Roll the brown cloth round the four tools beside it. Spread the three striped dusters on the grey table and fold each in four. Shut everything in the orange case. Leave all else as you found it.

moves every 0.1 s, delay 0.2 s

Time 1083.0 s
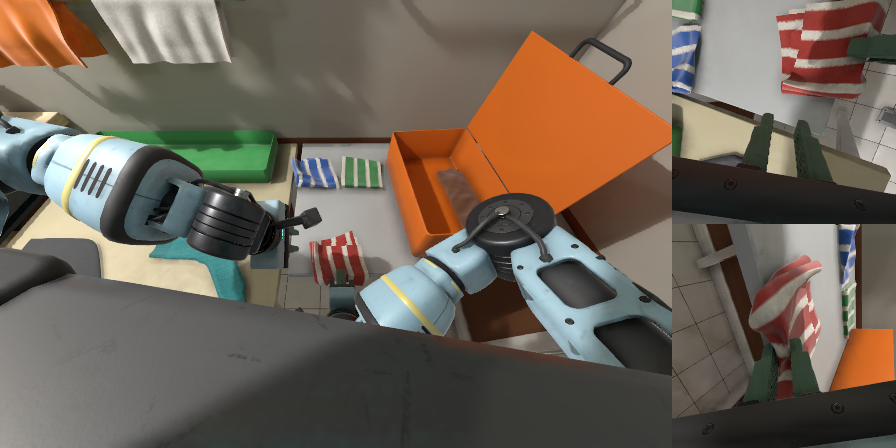C557 R504627297499554584498416554015e562565289 L477604308519590538502539408023e394537303 E509557

hold
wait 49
R500500500500500500497
hold
hold
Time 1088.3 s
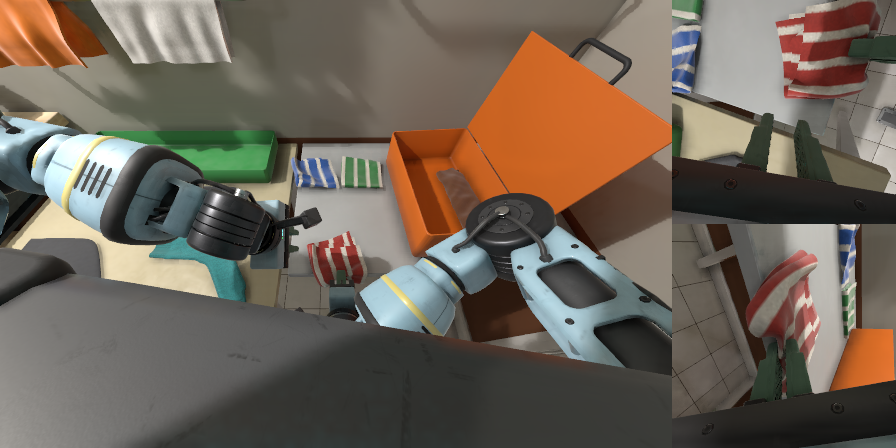C557 R504627297499554584498416554006e562565289 L477604308519590538502539408023e394537303 E509557

hold
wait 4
R500498501
R500495501499500500500
R500491502
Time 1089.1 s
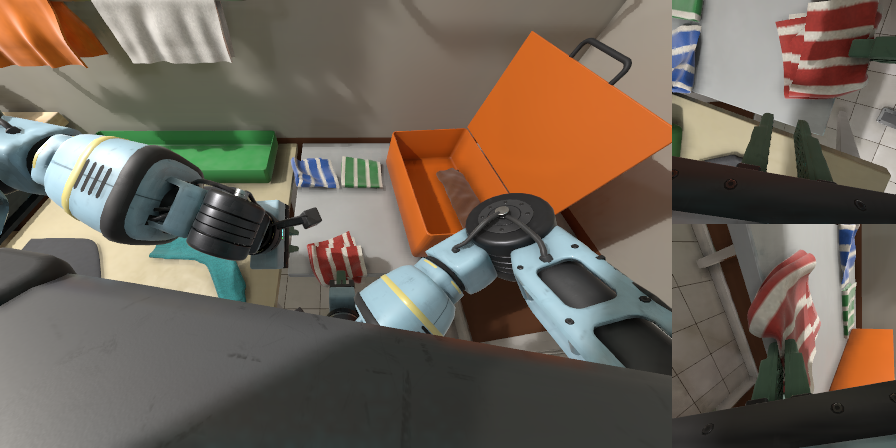C557 R504626297499554584498416554004e563565290 L477604308519590538502539408023e394537303 E509557

R500488503498500501500
R501486504497500501500
R501485505496500500500
R501485507495500500500
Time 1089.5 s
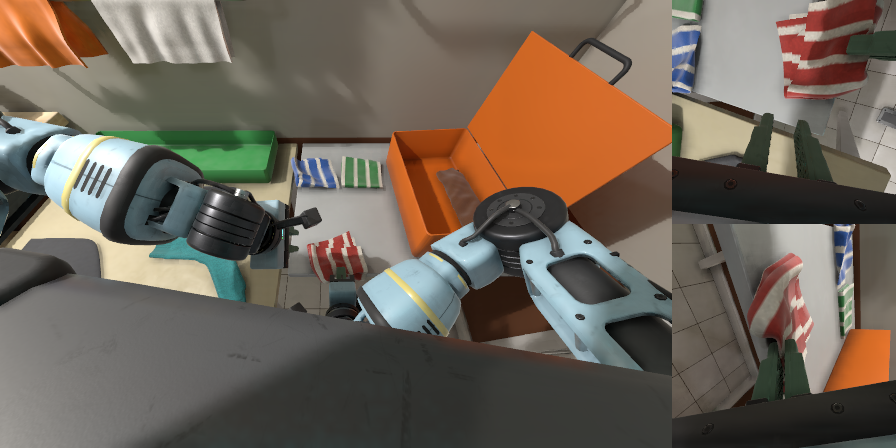C557 R504621298498557582499418557004e565562291 L477604308519590538502539408023e394537303 E509557

R501485510494501500500e511482504
R502485512493500500500
R502485512492500500500
R502485512491500500500
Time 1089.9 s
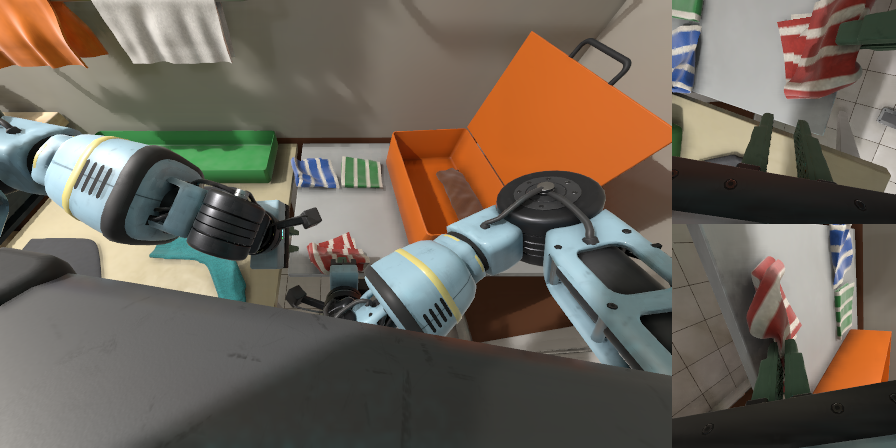C557 R505615302498564577499423564004e570555292 L477604308519590538502539408023e394537303 E509557

R502483513491500500500
R503483514491500500500
R504484514490500500500
R505484515490500500500
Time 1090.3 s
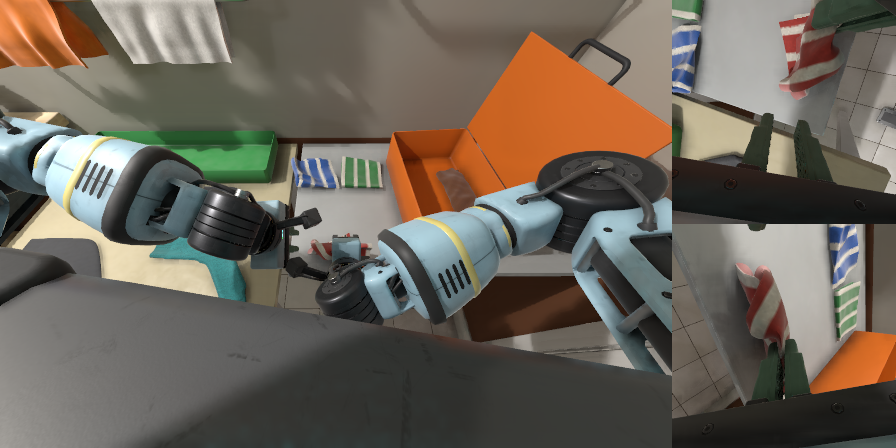C557 R505608307499573568499432573004e577548292 L477604308519590538502539408023e394537303 E509557

R506484516490500500500e514480499
R507484517490500500500
R507484517489500500500
R507484516490500500500
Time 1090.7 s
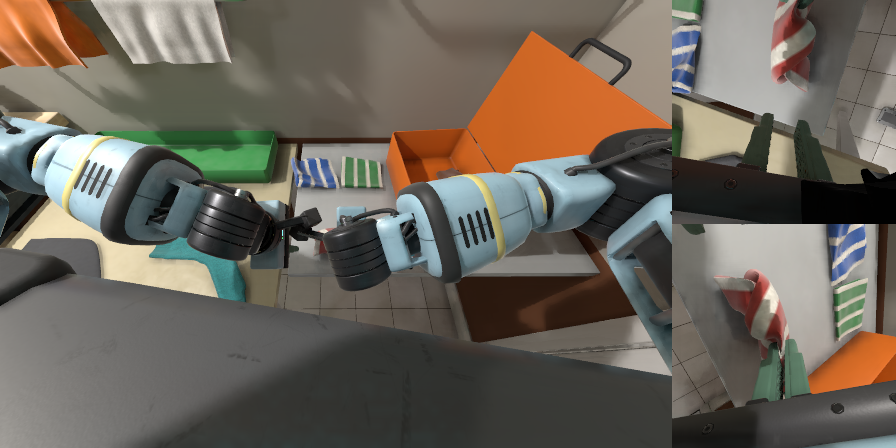C557 R508601314499583556499443582004e583540292 L477604308519590538502539408023e394537303 E509557

R507485515491500500500
R505489511493500500500
R503493507495500500500
R501497503
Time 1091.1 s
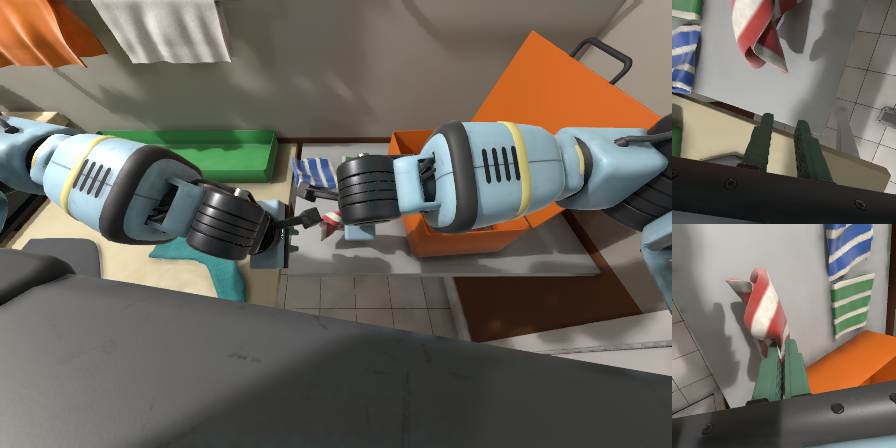C557 R510594320499589545499455589004e587535290 L477604308519590538502539408023e394537303 E509557

hold
hold
R500500500
hold
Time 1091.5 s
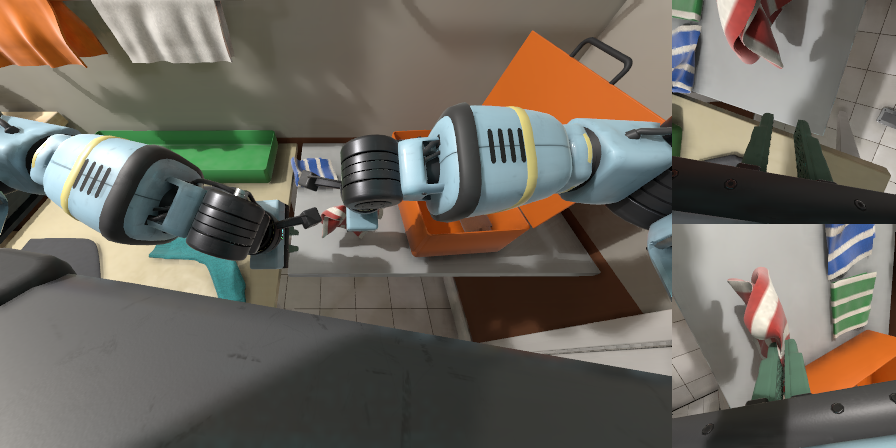C557 R511594321499590544499456590004e587535290 L477604308519590538502539408023e394537303 E509557

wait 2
R502497503501500500500
R504492506503500500500
R507485510506500500500
R510480514508500499500
R512477517509500499500
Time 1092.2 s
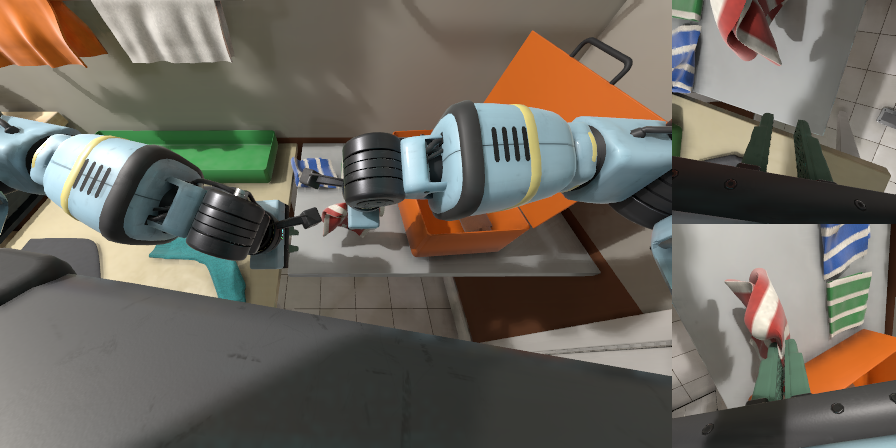C557 R512591323499589547499453589004e589533290 L477604308519590538502539408023e394537303 E509557

R513475518510500500500
R513475518511500500500e514485493
R514475518511499500500
R516478518510500500500
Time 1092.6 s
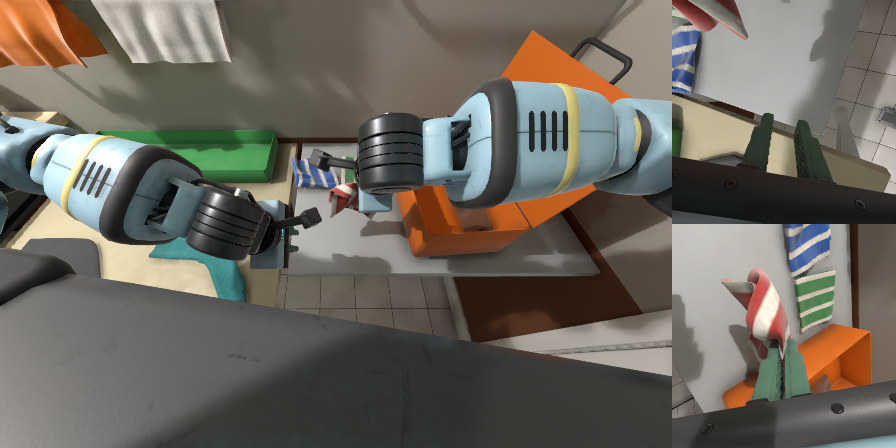C557 R517581330499581558499441581004e593528287 L477604308519590538502539408023e394537303 E509557

R518483519509500500500
R522487520509500500500 L500500500
R525491521509499500500
R526494521509499500500
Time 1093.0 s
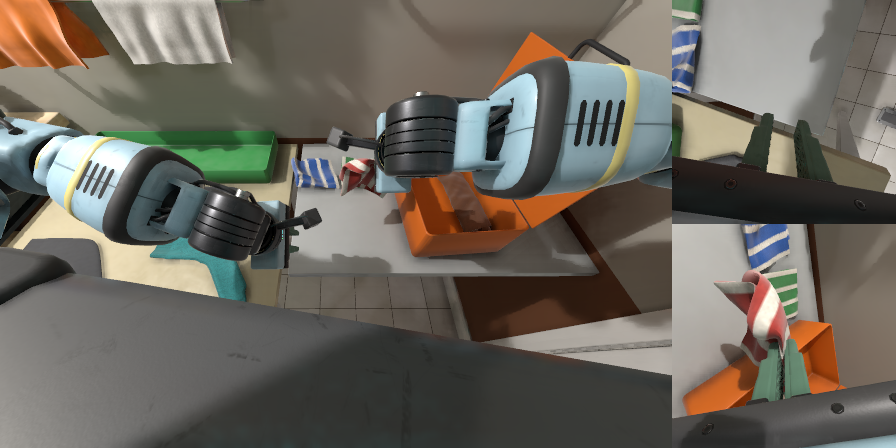C557 R524573339499572570498430572004e600526284 L477604308519590538502539408023e394537303 E509557

R528495521509499500500
R527495520508499500500
R527495520508499500500
R527495521509499500500e517502487
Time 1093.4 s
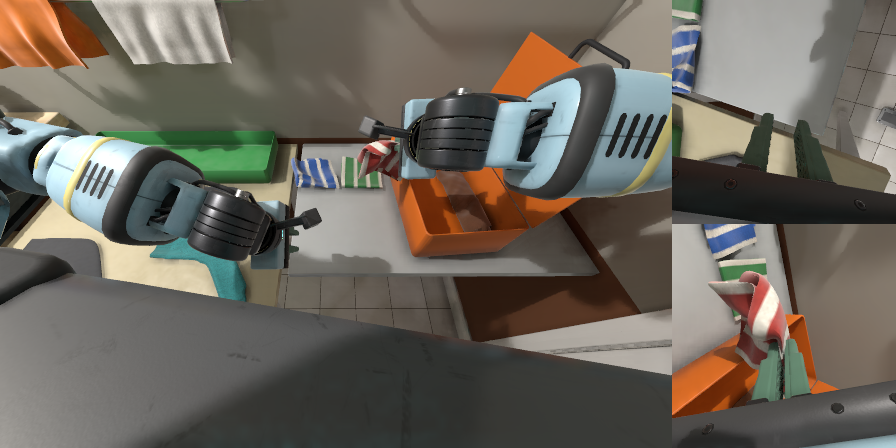C557 R535571347497562578497422562004e609528278 L477604308519590538502539408023e394537303 E509557

R527496521508499500500e517504487
R525497520507500500500e513507490
R523500519507500501500e511508491
R521502519506500500500
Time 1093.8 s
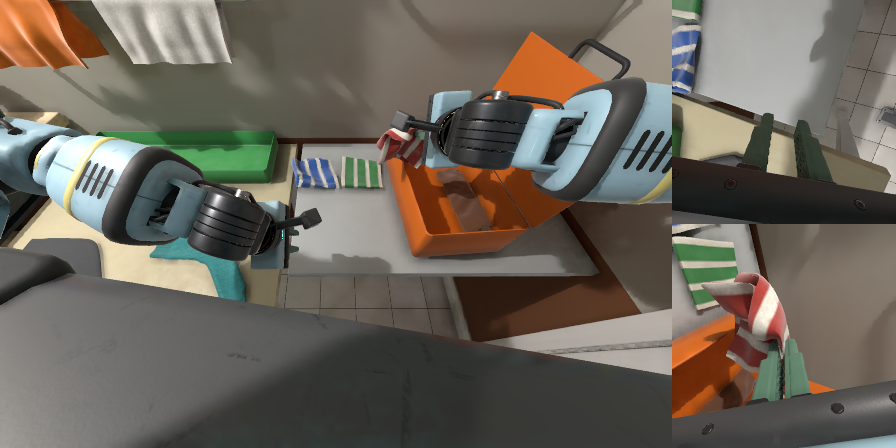C557 R547568356496553585497415553004e616530273 L477604308519590538502539408023e394537303 E509557

R520504519504500500500
R519506519504500500500
R518506519504500500500
R517506518504500500500
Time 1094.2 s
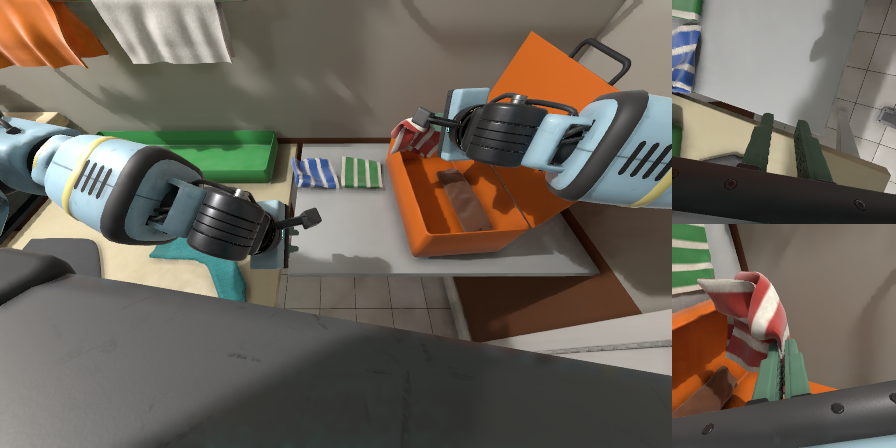C557 R556570365496546589497411546004e619533271 L477604308519590538502539408023e394537303 E509557

R515505516503500500500
R512503512503500500500
R508502508
hold
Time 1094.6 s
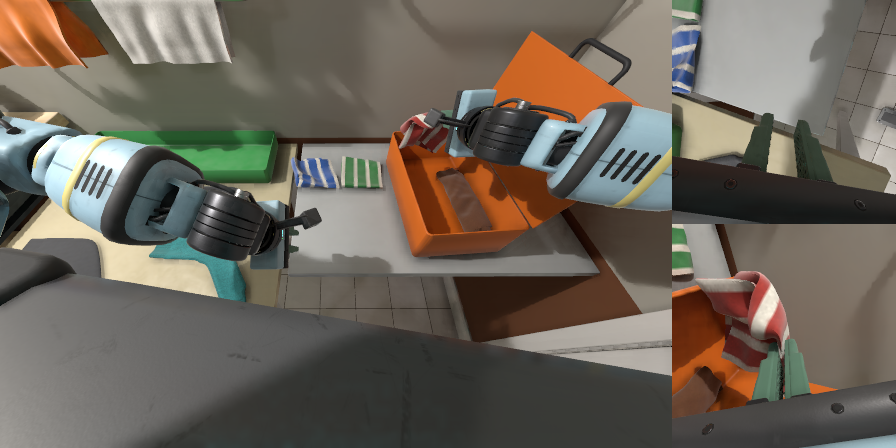C557 R562572372496542591497409542004e619536270 L477604308519590538502539408023e394537303 E509557

hold
hold
R500500500
hold
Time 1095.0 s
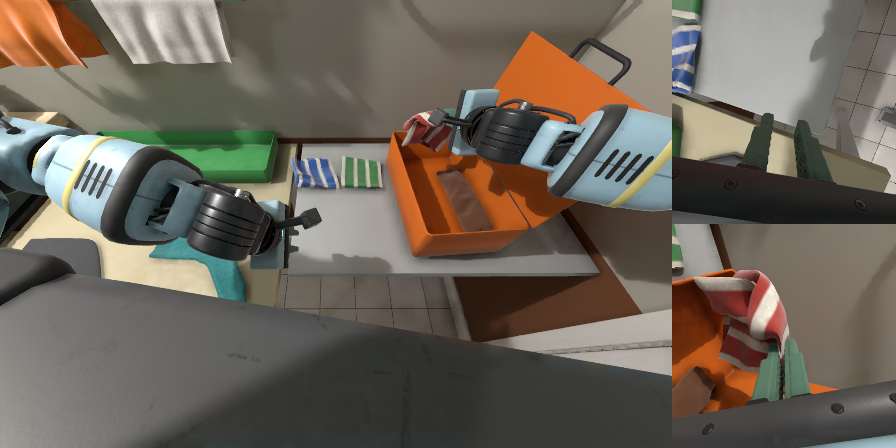C557 R564572374496541591497409541004e620537270 L477604308519590538502539408023e394537303 E509557

hold
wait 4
R500503502
R500507504500500498500
R501513507500500496500
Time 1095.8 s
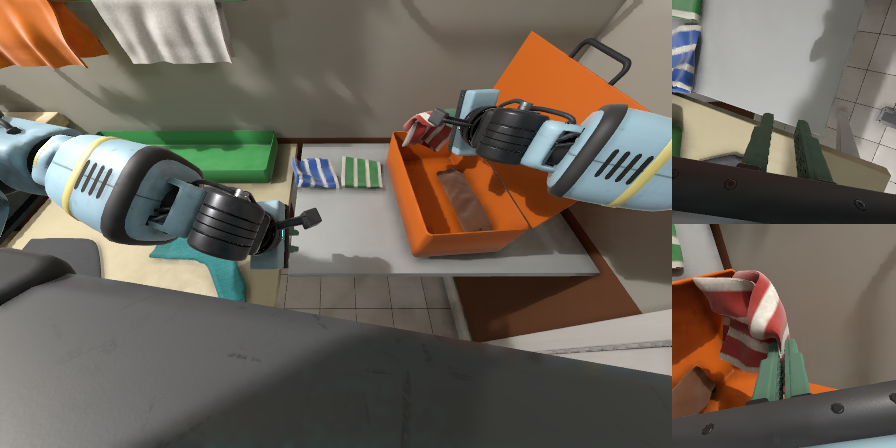C557 R564573374496541591497409541004e619537271 L477604308519590538502539408023e394537303 E509557

R502517509501501494500
R502520510501501493500
R502521510500501493500
R502521510500501493500e488506510
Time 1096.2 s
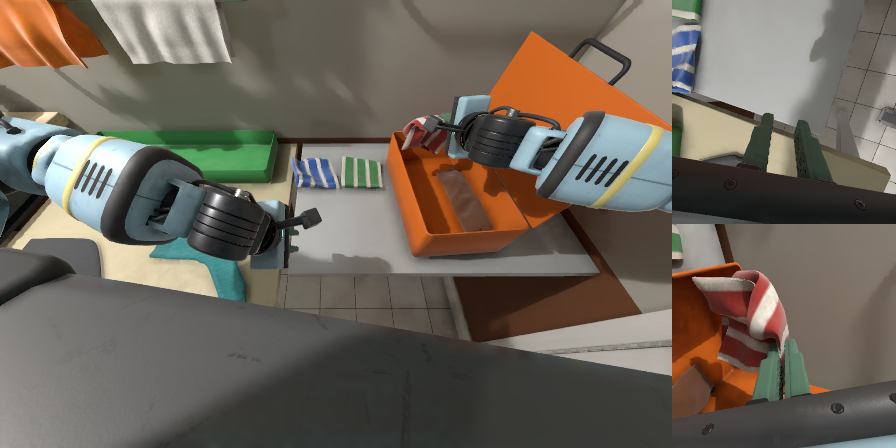C557 R564579377499540591491409540004e616540273 L477604308519590538502539408023e394537303 E509557

R502521510500502494500
R501520509500501495500
R501520506500500496500
R501519504
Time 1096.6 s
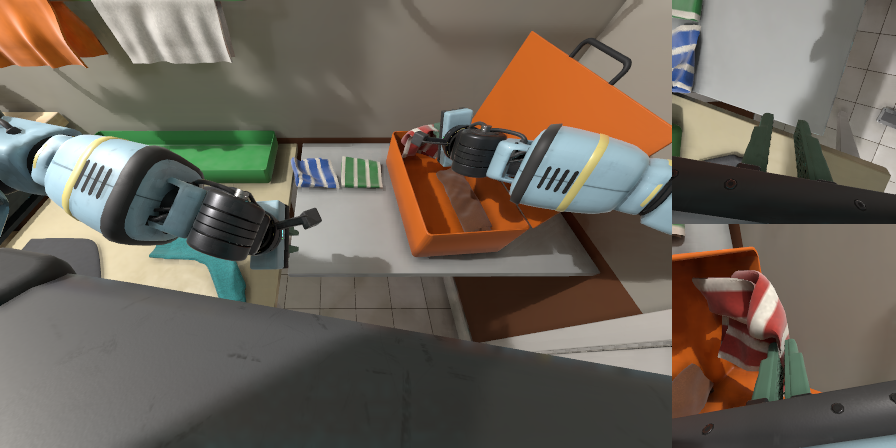C557 R565588382505540591483410541004e611544277 L477604308519590538502539408023e394537303 E509557

R500517503
R500517501
R500516500500501500500
R500516498499501501500
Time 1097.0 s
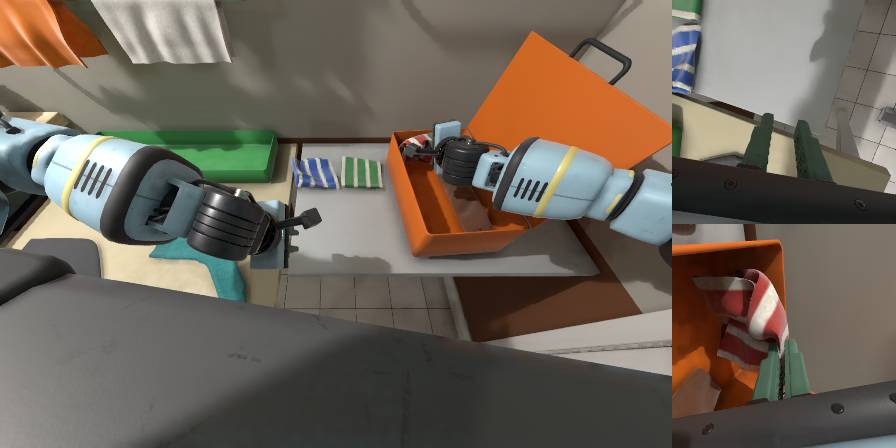C557 R566596383506540591481411541004e609549278 L477604308519590538502539408023e394537303 E509557

R500513496499501501500
R500512493498502502500
R500511492497502502500
R501511491497502502500
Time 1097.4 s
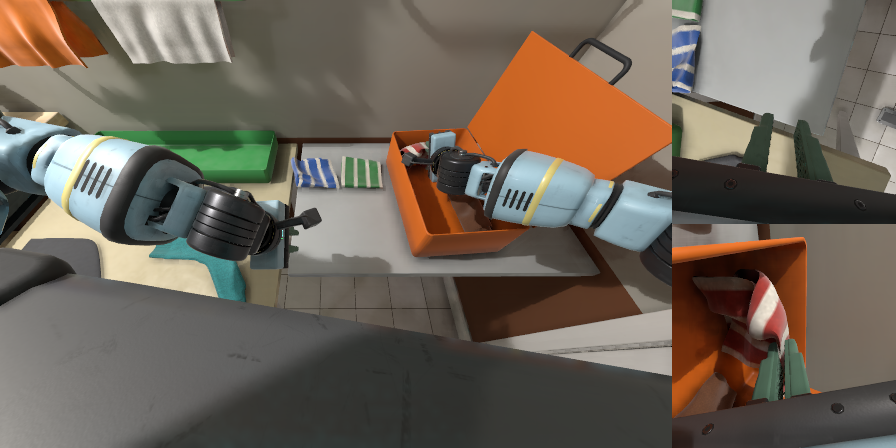C557 R566602382506542591483411542004e608552278 L477604308519590538502539408023e394537303 E509557

R501512489496502503500e502500499
R500512488496502503500
R500511488496502503500
R500511488495502503500
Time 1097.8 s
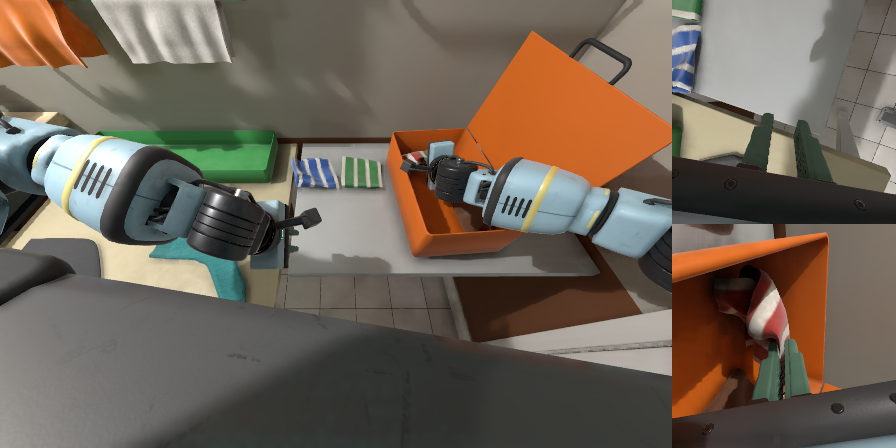C557 R566607378508547588488413547004e610553277 L477604308519590538502539408023e394537303 E509557

R500509489495502503500
R500507492
R500505495498501501500
R500502498
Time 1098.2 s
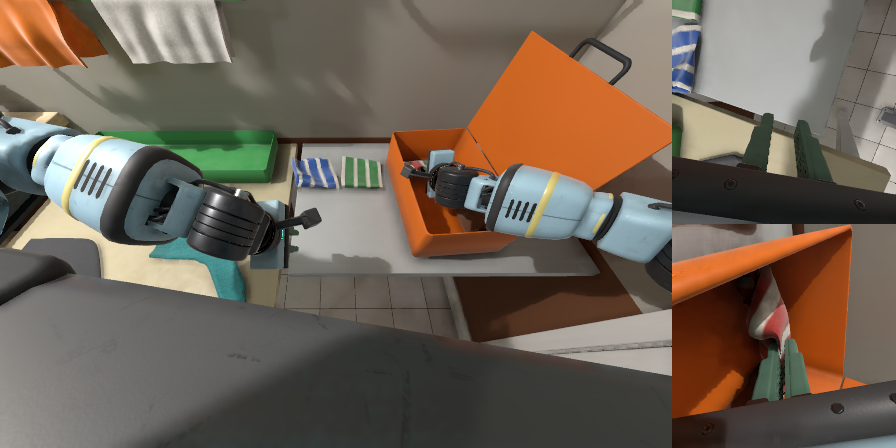C557 R566611373508553585493416553004e611554276 L477604308519590538502539408023e394537303 E509557

hold
R500500500
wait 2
R501495501
R501489503499499500500
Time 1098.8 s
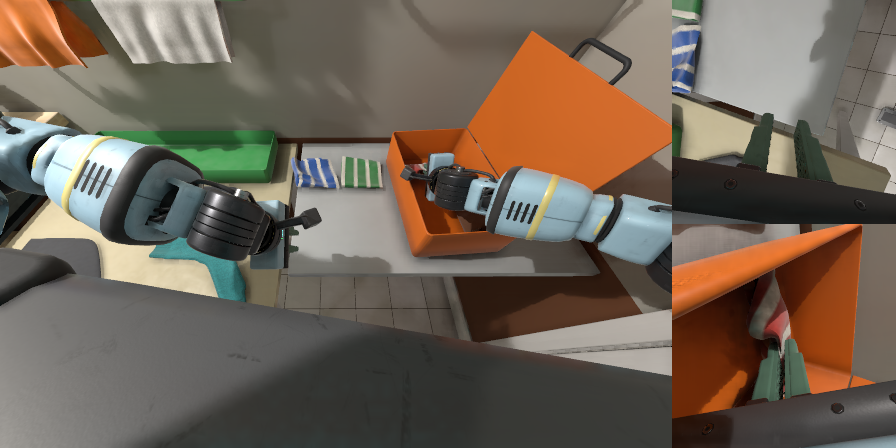C557 R566612372508554584494416554004e611554275 L477604308519590538502539408023e394537303 E509557

R501480505498498500500
R501473507497497500500e503477502
R501469506496497501500e503473502
R500468503495498501500e503473501
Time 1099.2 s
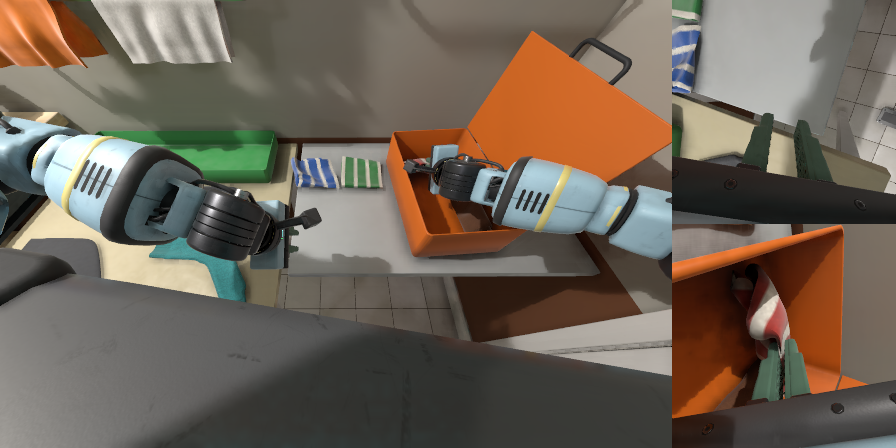C557 R566604374506556583492418556004e612548276 L477604308519590538502539408023e394537303 E509557

R498468497493499502500
R497467492491499502500
R497467489490499503500
R496468487489500504500
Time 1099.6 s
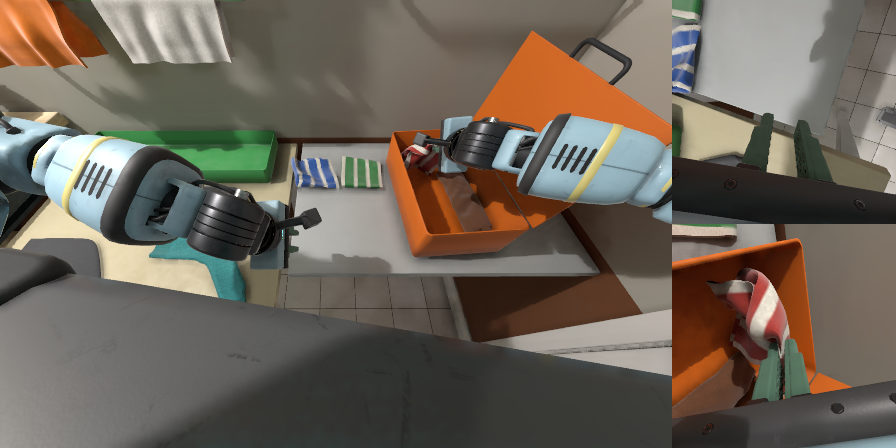C557 R566590373503563577493423563004e614536276 L477604308519590538502539408023e394537303 E509557

R496469486489501503500
R495469486489501503500e499473497
R493473485489502504500e497478499
R490478484490505505500e496484500
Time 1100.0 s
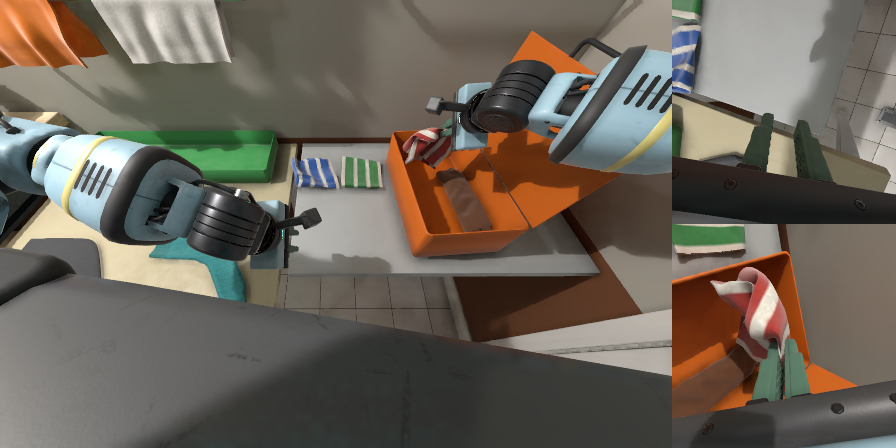C557 R564576367500575567497433575004e614525274 L477604308519590538502539408023e394537303 E509557

R487486483491509506500e495490502
R483491483493512507500e492490504
R481497482493513507500
R479496482493514508500
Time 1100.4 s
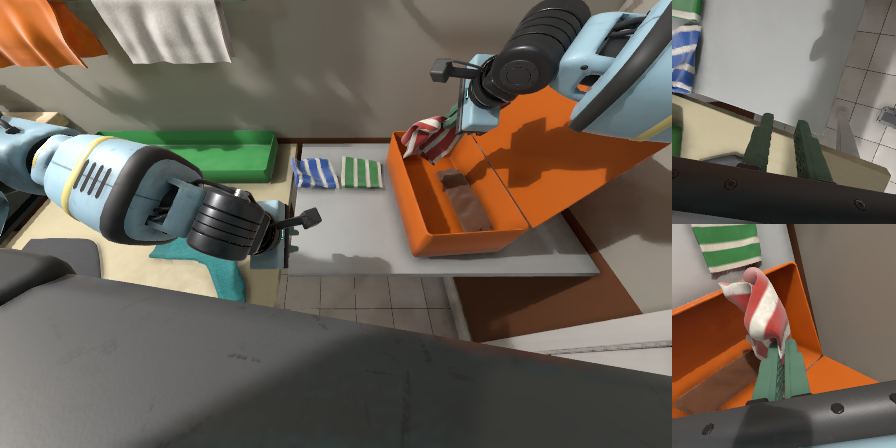C557 R559570360501583556512444582004e612520275 L477604308519591538502538408023e394537303 E509557

R479500481493514508500
R479498482493514508500
R479498482493514508500
R479498482493514508500
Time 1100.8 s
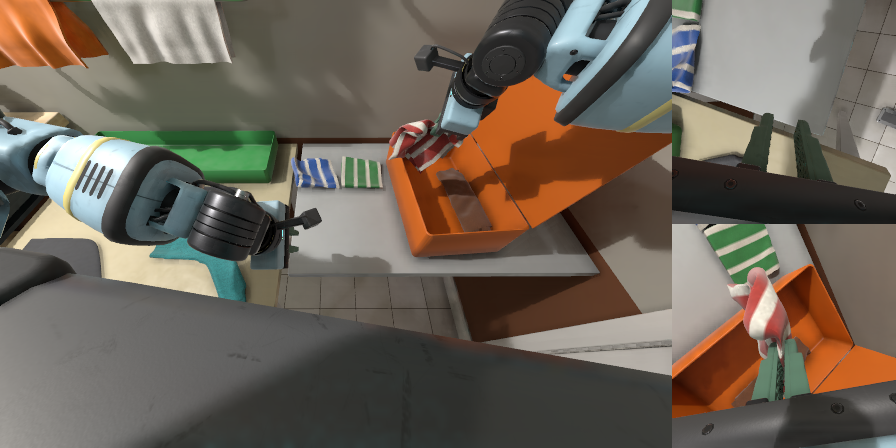C557 R550569352502588547535455582004e608518278 L477604308519590538502539408023e394537303 E509557

R479498482493514508500
R479498482493515507500
R481500482494515506500e489495505
R484501484495515506500e492494503
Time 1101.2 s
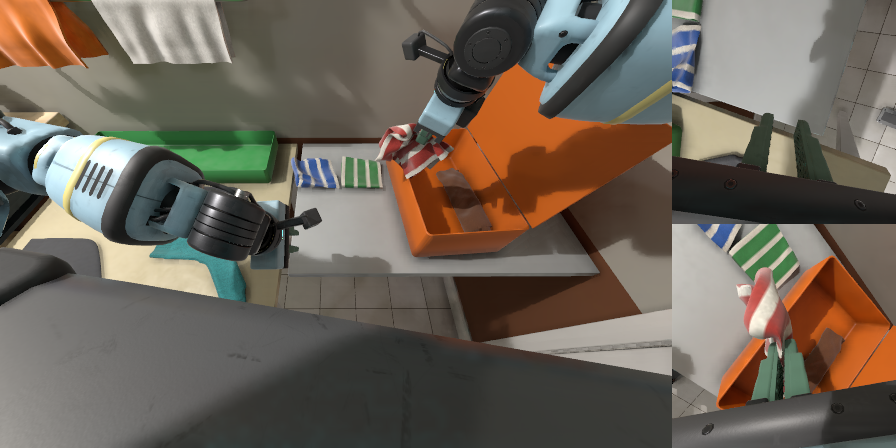C557 R541568345501593537557469576004e603517280 L477604308519590538502539408023e394537303 E509557

R488503485496516505500
R490505486496516504500
R490506486497516504500
R491505486497517504500
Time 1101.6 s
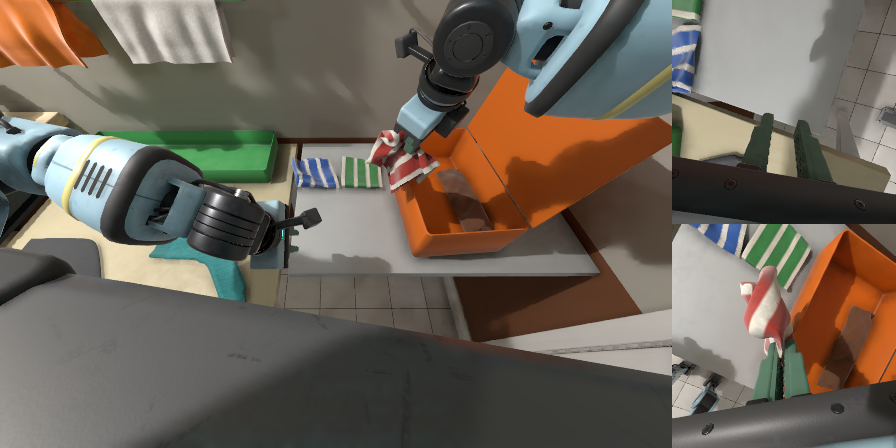C557 R535569338502595531575479562004e600516282 L477604308519590538502539408023e394537303 E509557

R491505486496517504500
R491505486496517503500
R490506486497517503500
R490505487497516503500
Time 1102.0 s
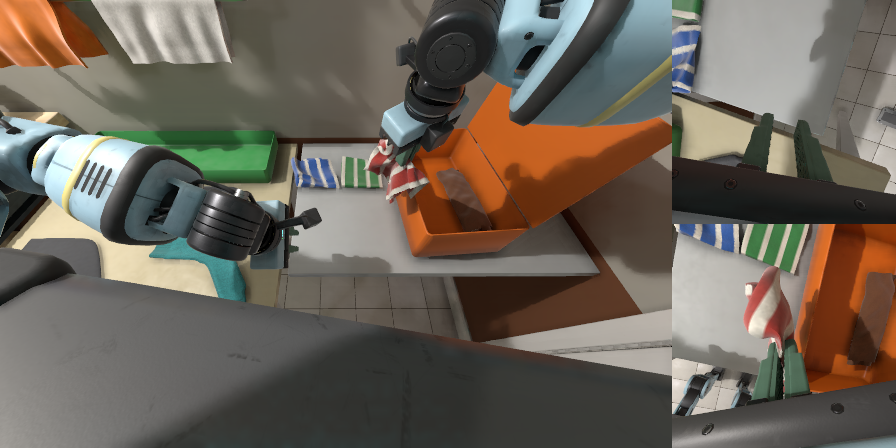C557 R531571332504597525590486542004e597516283 L477604308519590538502539408023e394537303 E509557

R491505486497516504500e494498502
R490505486497517504500
R490505486497517504500
R490506486496517503500
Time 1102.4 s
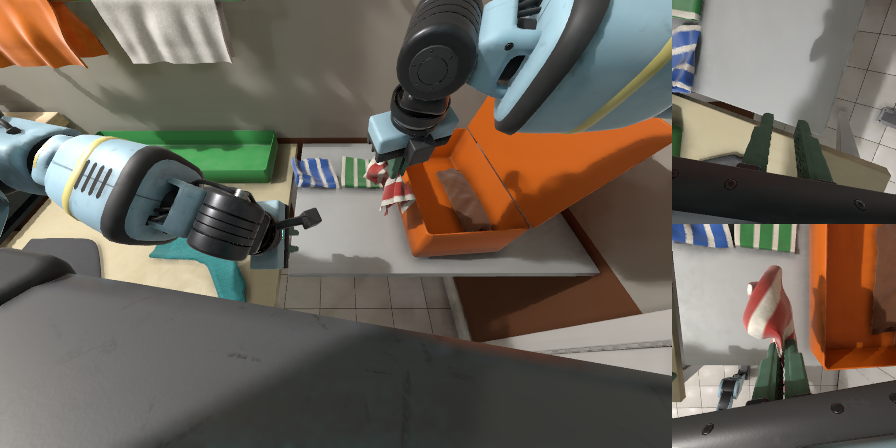C557 R527574326504598519598492519004e595516285 L477604308519590538502539408023e394537303 E509557

R490506486496517503500
R490506486496516504500
R491505486497517504500
R491505487497517504500
